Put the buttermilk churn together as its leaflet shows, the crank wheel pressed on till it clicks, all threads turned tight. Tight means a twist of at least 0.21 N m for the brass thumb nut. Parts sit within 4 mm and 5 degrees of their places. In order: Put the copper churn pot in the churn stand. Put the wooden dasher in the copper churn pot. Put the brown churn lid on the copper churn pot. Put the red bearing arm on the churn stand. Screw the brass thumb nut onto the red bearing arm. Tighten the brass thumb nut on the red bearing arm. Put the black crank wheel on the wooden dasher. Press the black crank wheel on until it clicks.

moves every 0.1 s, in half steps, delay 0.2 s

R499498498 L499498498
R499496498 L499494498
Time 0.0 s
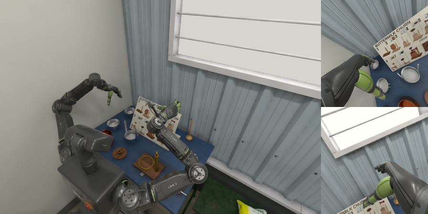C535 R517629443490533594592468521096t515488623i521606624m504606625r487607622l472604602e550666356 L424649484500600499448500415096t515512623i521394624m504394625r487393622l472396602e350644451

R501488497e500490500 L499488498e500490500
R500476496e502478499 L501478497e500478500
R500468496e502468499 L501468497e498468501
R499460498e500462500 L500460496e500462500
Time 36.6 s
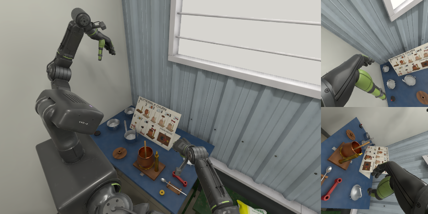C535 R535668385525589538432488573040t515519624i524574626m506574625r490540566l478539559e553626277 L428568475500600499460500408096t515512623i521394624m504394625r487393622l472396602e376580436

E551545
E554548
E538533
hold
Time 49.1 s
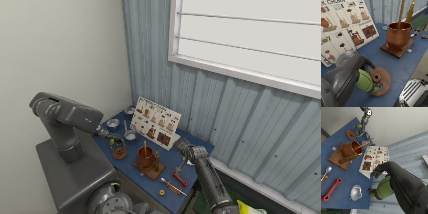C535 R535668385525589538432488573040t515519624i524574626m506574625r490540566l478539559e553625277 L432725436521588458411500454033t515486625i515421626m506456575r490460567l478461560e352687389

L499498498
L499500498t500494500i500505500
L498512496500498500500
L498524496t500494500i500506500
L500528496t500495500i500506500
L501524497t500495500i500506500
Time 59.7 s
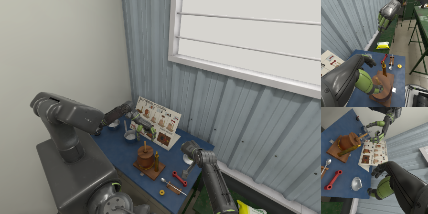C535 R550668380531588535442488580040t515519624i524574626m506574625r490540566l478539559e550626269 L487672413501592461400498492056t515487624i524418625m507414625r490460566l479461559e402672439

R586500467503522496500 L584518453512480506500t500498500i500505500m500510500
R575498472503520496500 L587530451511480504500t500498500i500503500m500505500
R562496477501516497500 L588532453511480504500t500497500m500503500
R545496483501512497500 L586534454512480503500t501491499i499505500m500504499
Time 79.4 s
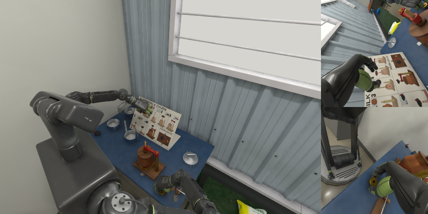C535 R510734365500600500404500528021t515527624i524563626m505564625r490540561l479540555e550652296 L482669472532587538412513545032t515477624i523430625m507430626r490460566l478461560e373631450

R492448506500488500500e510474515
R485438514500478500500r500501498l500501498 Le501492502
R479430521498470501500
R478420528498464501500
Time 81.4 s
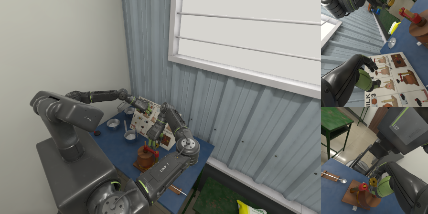C535 R501674401500600499439500420021t515527624i524563626m505564625r490542556l478542551e532621352 L482669472532587538412513545032t515477624i523430625m507430626r490460566l478461560e373629450

R501522497500488500500
R501512497502494499500
hold
hold
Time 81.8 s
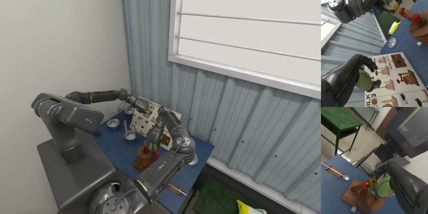C535 R501680401500600500448500415021t515527624i524563626m505564625r490542556l478542551e530624353 L482669472532587538412513545032t515477624i523430625m507430626r490460566l478461560e373631450

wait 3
R502504495497500499500
R504510494495500498500
R502512495
R503510496
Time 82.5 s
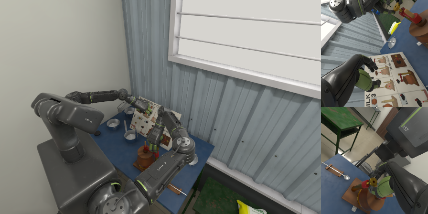C535 R502681401501600498448499415021t515527624i524563626m505564625r490542556l478542551e529625354 L482669472532587538412513545032t515477624i523430625m507430626r490460566l478461560e373631450

R501508497
R501508497
hold
R500500496
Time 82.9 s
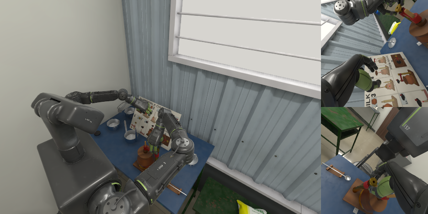C535 R502683401501600497448498415021t515527624i524563626m505564625r490542556l478542551e529626354 L482669472532587538412513545032t515477624i523430625m507430626r490460566l478461560e373631450

hold
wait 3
Rt501518495i498488496m501491496r500501499
hold
hold
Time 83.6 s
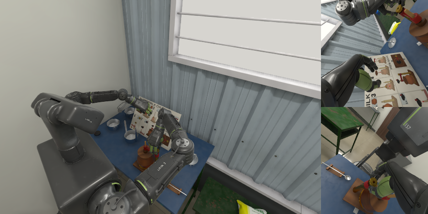C535 R502684400501600497448498415021t514527624i524563626m506564625r490542556l478542551e529627354 L482669472532587538412513545032t515477624i523430625m507430626r490460566l478461560e373631450

R500496496500506500500
R500496496500516500500
R500498496500536500500
R500496496502558499500e532500469
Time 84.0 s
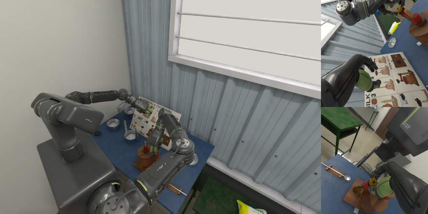C535 R502684400501600497443498418021t513527624i524562626m507564625r490543556l478542551e530627353 L482669472532587538412513545032t515477624i523430625m507430626r490460566l478461560e373631450

R500496496501582497500t504518495i498490496
R500496496501600497500e555498431
R500496496501610497500
R501496497501612497500t506518495e554486414 Le503502501
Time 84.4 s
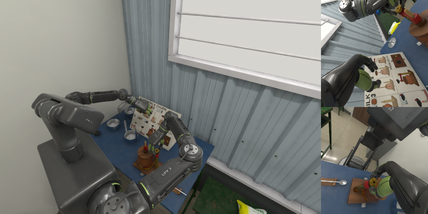C535 R502684400502600497407500462021t512527624i525562625m507564625r490543556l478542551e540627342 L482669472532587538412513545032t515477624i523430625m507430626r490460566l478461560e373631450

R501496497503610496500
R501496497503608496500e532458424
R500494496504596498500e519440442
R500494496502582499500e503424465
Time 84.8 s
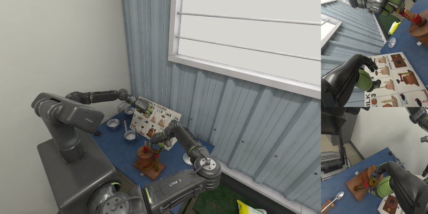C535 R501684400502600497409503542022t514527624i525562625m507564625r490543556l478542551e549622325 L482669472532587538412513545032t515477624i523430625m507430626r490460566l478461560e373631450

R500496496502572499500
R500494496502562499500
R498494496501554497500 L500496496
R497494495501548497500e472438516
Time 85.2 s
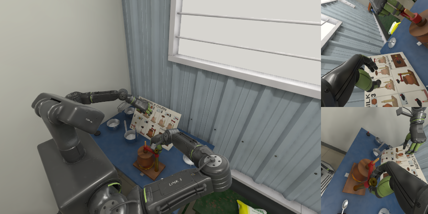C535 R502684400501600497445503584022t514527624i525563625m507565625r490543556l478542551e548606320 L482669472532587538412513545032t515477624i523430625m507430626r490460566l478461560e373631450

R497496495501546497500e490478507
R497496493499552498500e508526503
R499496494499568498500t505518495i497489497m499490496e520562504
R499496494501580497500e510562522
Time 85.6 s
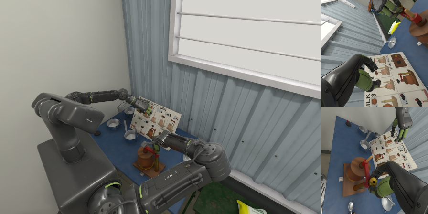C535 R502684400501600497480504598022t514527624i525563625m507565625r490543556l478542551e546601322 L482669472532587538412513545032t515477624i523430625m507430626r490460566l478461560e373631450

R500496496502590495500
R498496496500602496500
R496496497500608496500i498486496e451506592
R498496496500610496500
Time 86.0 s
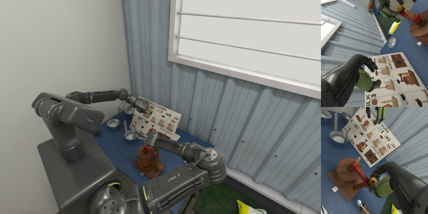C535 R502684401500600497545502589022t517528624i524564626m507565625r490543556l478542551e545610330 L482669472532587538412513545032t515477624i523430625m507430626r490460566l478461560e373631450

R498496496500610496500e438506588
R498498496500610496500e436506580
R498496496500600496500
R498496496498582496500
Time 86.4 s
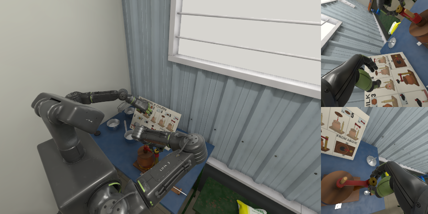C535 R502684401501600498596500527021t517527624i525564626m506564625r490543556l478542551e533611348 L482669472532587538412513545032t515477624i523430625m507430626r490460566l478461560e373631450

R498496496499552498500
R498496496499522498500t501517495
hold
hold
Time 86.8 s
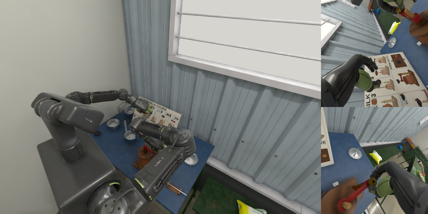C535 R502684401501600497599498486021t517527624i525563626m506564625r490543556l478542551e528615354 L482669472532587538412513545032t515477624i523430625m507430626r490460566l478461560e373631450

R498496496500492500500t501516496i497488497m500492497
R498496496500484500500t500507499i499495499m500496499e504486494
R498496496499464503500t500499500i500501500m500501500
R498496496499444503500t500497500i500502500m500502500
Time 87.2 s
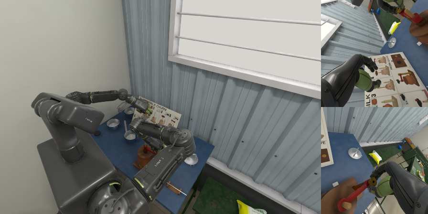C535 R502684401502600497600498492022t517527625i524564627m507564625r490543556l478542551e528614353 L482669472532587538412513545032t515477624i523430625m507430626r490460566l478461560e373631450

R498498496501420502500t500495499i500504499m500504499
R499498498501402502500t499494500i500508499m500506500r500499502l500499502e544474443
R498496496499396503500t499497500i499507499m500506500r500498506l500498505
R498496496499396503500t499500500i499504499m500503500r500499505l500499504
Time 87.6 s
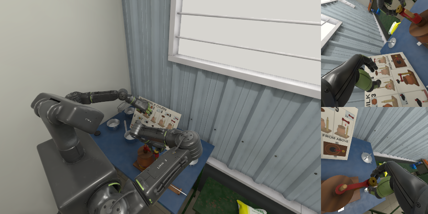C535 R502684401501600497589500546032t517522624i525569626m507569625r490543556l478541551e535609345 L482669472532587538412513545032t515477624i523430625m507430626r490460566l478461560e373631450

R498498496501396502500t499501500i499499500r500499503e552494415
R500498496502396504500i500498500m500499500r500500502l501500502
R500498496500406504500r500500502
R503498496499414503500r500500502l500500502e513478454
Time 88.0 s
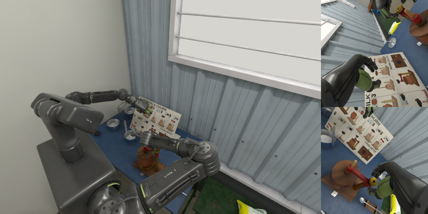C535 R501684400502600497530503596035t515522624i524572626m507572625r490541561l478540556e546608328 L482669472532587538412513545032t515477624i523430625m507430626r490460566l478461560e373631450

R501496497501424502500r500500502l500500502e499460474
R500496500501436502500r500500502
R502498499501444502500r500500502
R504498498501446502500l500500501e516540488
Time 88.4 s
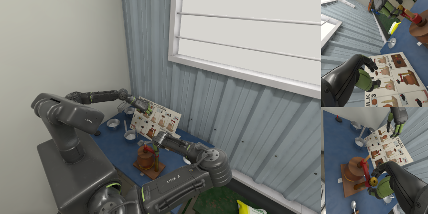C535 R501684400502600496473504596035t515522624i524572625m507572625r490541564l478540558e547602321 L482669472532587538412513545032t515477624i523430625m507430626r490460566l478461560e373631450

R503498496501444502500r500499501
R502498495499438503500
R502498495501434502500l501499501
R500500496501426502500
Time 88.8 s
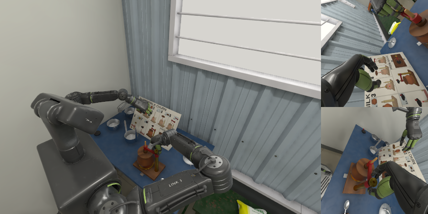C535 R502684400501600497435503576035t515522624i524572625m507572625r490540566l478540559e550613319 L482669472532587538412513545032t515477624i523430625m507430626r490460566l478461560e373631450

R498500496498412501500
R498498496498400501500e475544568
R501498497499394503500
R501500497499394503500e453514587
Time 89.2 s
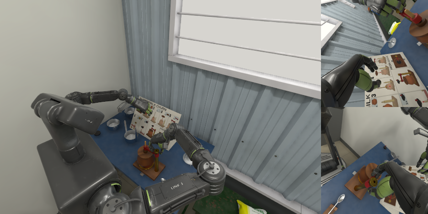C535 R502684400502600497403502522035t515522624i524572625m507572625r490540566l479539560e548625328 L482669472532587538412513545032t515477624i523430625m507430626r490460566l478461560e373631450

R500502496499394503500
R500498496501400502500
R501496497500414500500e448494563
R503498496500436500500
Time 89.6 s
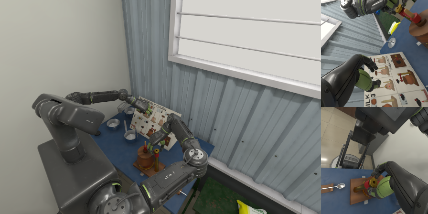C535 R502684400500600497415499448035t515522624i524572625m507572625r490540566l479539560e537628345 L482669472532587538412513545032t515477624i523430625m507430626r490460566l478461560e373631450

R503498496499468498500
hold
hold
hold
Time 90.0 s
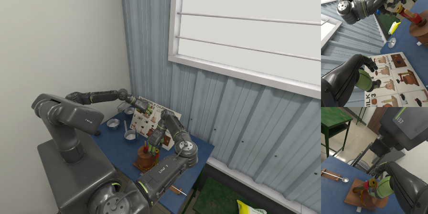C535 R502684400501600497434498425035t515522624i524572625m507572625r490540566l479539560e532627351 L482669472532587538412513545032t515477624i523430625m507430626r490460566l478461560e373631450

R500500500504500500500t500505500i500495500m500495500
R501502502507500501500
R500500500504504500500t500505500i500495500m500494500
R499498498502510499500t500504500i500494500m500494500
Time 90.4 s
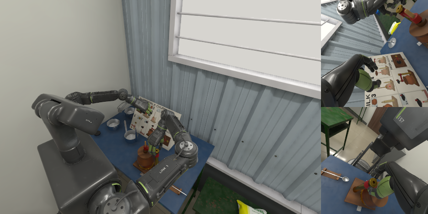C535 R502684401501600499434500425028t515525624i524568626m507568626r490540566l479539560e533627350 L482669472532587538412513545032t515477624i523430625m507430626r490460566l478461560e373631450

R501498497500522500500t499499500i500494500m500499500
R501500497500538500500t500505499i499498499m499497498l500500499
R501500497502558499500t501513497i499496498m499493497r500501498l500500498e531498463
R501498497502576499500t502520494i498493497m499489496r500500497l501500497
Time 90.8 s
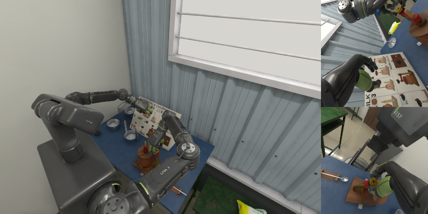C535 R502684400501600499422501437025t515526625i524565626m507567626r490540566l479539560e536628347 L482669472532587538412513545032t515477624i523430625m507430626r490460566l478461560e373631450

R501498497503590501500t503519494i499491497r500500497
R501498497503600501500t502519494i498489497m500488496r500500497l501500497e550494420
R501496497503604501500r500500497
R501496497501604502500i498489497r500500497l500500498e534472424
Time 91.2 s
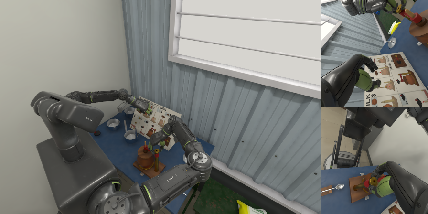C535 R502685400502600500400502497021t515529624i524565625m506566626r490540562l479539557e545627333 L482669472532587538412513545032t515477624i523430625m507430626r490460566l478461560e373631450

R502496499501594502500r500500497l500500498
R502496499503584501500e510438457
R502496499502574499500r500501497l500501498
R500496500502562499500
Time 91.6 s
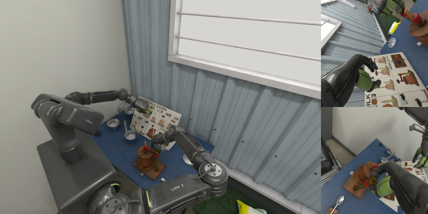C535 R502685400501600499422501563021t515529624i524565625m506566626r491540559l479539554e551618320 L482669472532587538412513545032t515477624i523430625m507430626r490460566l478461560e373631450

R500496500502554499500e484430503
R501496497502550499500t502519494r499501499l500501499e482442509
R501496497500550500500e495482503
R500496496500556500500e509532496
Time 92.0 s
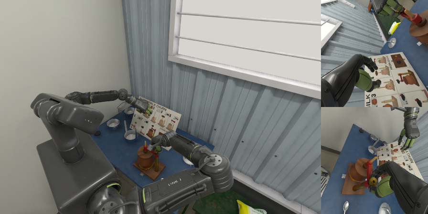C535 R502685400502600500455501590021t515529624i524565625m506566626r490541557l479540552e548604319 L482669472532587538412513545032t515477624i523430625m507430626r490460566l478461560e373631450

R501498497500564500500r500502499l500501499e518562496
R501496497501570502500e510562511
R501496497502582499500
R501498497502596499500
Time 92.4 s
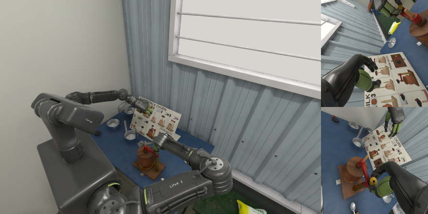C535 R502685400501600499500501600021t516529624i524565625m506566626r490543556l478542551e550614320 L482669472532587538412513545032t515477624i523430625m507430626r490460566l478461560e373631450

R501498497500604500500e466510581
R501498497500606500500
R501498497500606500500e446506591
R501498497500604500500e443506583
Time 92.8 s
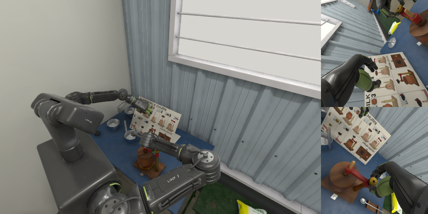C535 R502685401501600500568500573021t516528624i524565625m506566626r490543556l478542551e544618335 L482669472532587538412513545032t515477624i523430625m507430626r490460566l478461560e373631450

R501498497499604498500e444500572
R500498496499604498500e440490565
R500496496500592500500e452492548
R502498495500574500500e472516529
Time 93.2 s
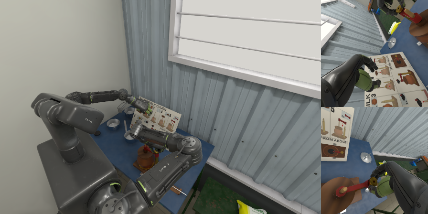C535 R502685401501600500600499504021t515528624i524565625m506565626r490543556l478542551e532618351 L482669472532587538412513545032t515477624i523430625m507430626r490460566l478461560e374631450

R502498495500544500500
hold
hold
R500496496500492500500t501516496i499493498m500492497
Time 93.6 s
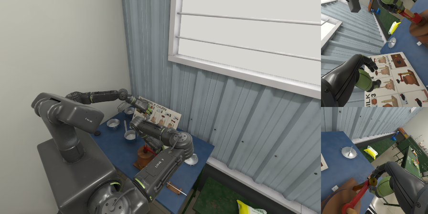C535 R502685401501600500595499469021t516528624i524564625m506565626r490543556l478542551e528620355 L482669472532587538412513545032t515477624i523430625m507430626r490460566l478461560e373631450

R500496496500484500500t500506499i499497500m500497499
R500498496500464500500t500499500i500501500m500501500e510480488
R500498496500444500500t499497500i500503500m500503500
R501498497500420500500t499496500i500504500m500505500
